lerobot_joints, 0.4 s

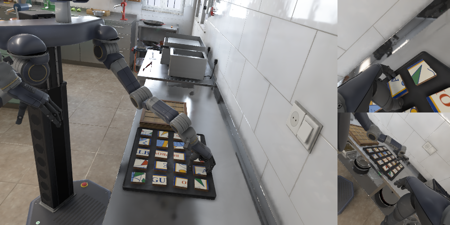R joints 102 61 -37 127 112 -114 -17, 243 -319 274, 0 0 -100, 74 67 0, 96, tips 15 -12 123, 21 106 124, 4 106 125, -13 107 122, -28 104 102. L joints -10 58 -28 34 -7 -67 57, 704 81 20, 0 0 -100, -90 -44 0, 60, tips 15 -9 124, 24 -85 125, 7 -85 125, -10 -40 66, -21 -39 59. Torso joints 591. Base. Camera 894 -783 715, -35 82 -45, 89 45 12
{"right_j1.pos": 101.9, "right_j2.pos": 60.8, "right_j3.pos": -36.8, "right_j4.pos": 126.8, "right_j5.pos": 112.4, "right_j6.pos": -114.2, "right_j7.pos": -16.7, "right_grip.pos": 100, "right_thumb_x.pos": 14.9, "right_thumb_y.pos": -12.0, "right_thumb_z.pos": 123.1, "right_index_x.pos": 21.1, "right_index_y.pos": 105.7, "right_index_z.pos": 124.2, "right_middle_x.pos": 4.0, "right_middle_y.pos": 106.3, "right_middle_z.pos": 125.3, "right_ring_x.pos": -12.5, "right_ring_y.pos": 106.7, "right_ring_z.pos": 121.6, "right_little_x.pos": -28.1, "right_little_y.pos": 104.4, "right_little_z.pos": 102.2, "left_j1.pos": -9.5, "left_j2.pos": 58.1, "left_j3.pos": -27.5, "left_j4.pos": 34.2, "left_j5.pos": -7.2, "left_j6.pos": -66.8, "left_j7.pos": 57.3, "left_grip.pos": 63, "left_thumb_x.pos": 15.4, "left_thumb_y.pos": -9.4, "left_thumb_z.pos": 124.3, "left_index_x.pos": 23.7, "left_index_y.pos": -84.6, "left_index_z.pos": 125.4, "left_middle_x.pos": 6.6, "left_middle_y.pos": -84.8, "left_middle_z.pos": 125.2, "left_ring_x.pos": -9.9, "left_ring_y.pos": -39.8, "left_ring_z.pos": 65.8, "left_little_x.pos": -21.0, "left_little_y.pos": -39.2, "left_little_z.pos": 59.3, "t1.pos": 590.8, "forward.pos": 0.0, "left.pos": 0.0, "turn_left.pos": 0.0}

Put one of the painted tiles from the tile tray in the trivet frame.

{"right_j1.pos": 101.9, "right_j2.pos": 60.8, "right_j3.pos": -36.8, "right_j4.pos": 126.8, "right_j5.pos": 112.4, "right_j6.pos": -114.2, "right_j7.pos": -16.7, "right_grip.pos": 100, "right_thumb_x.pos": 14.9, "right_thumb_y.pos": -12.0, "right_thumb_z.pos": 123.1, "right_index_x.pos": 21.1, "right_index_y.pos": 105.6, "right_index_z.pos": 124.3, "right_middle_x.pos": 3.9, "right_middle_y.pos": 106.3, "right_middle_z.pos": 125.3, "right_ring_x.pos": -12.6, "right_ring_y.pos": 106.7, "right_ring_z.pos": 121.6, "right_little_x.pos": -28.1, "right_little_y.pos": 104.3, "right_little_z.pos": 102.2, "left_j1.pos": -9.5, "left_j2.pos": 58.1, "left_j3.pos": -27.5, "left_j4.pos": 34.2, "left_j5.pos": -7.2, "left_j6.pos": -66.8, "left_j7.pos": 57.3, "left_grip.pos": 41, "left_thumb_x.pos": 15.3, "left_thumb_y.pos": -16.0, "left_thumb_z.pos": 124.3, "left_index_x.pos": 23.7, "left_index_y.pos": -79.6, "left_index_z.pos": 125.4, "left_middle_x.pos": 6.6, "left_middle_y.pos": -79.9, "left_middle_z.pos": 125.2, "left_ring_x.pos": -10.0, "left_ring_y.pos": -39.9, "left_ring_z.pos": 65.9, "left_little_x.pos": -21.6, "left_little_y.pos": -39.5, "left_little_z.pos": 59.9, "t1.pos": 590.8, "forward.pos": -0.2, "left.pos": 0.1, "turn_left.pos": 0.0}
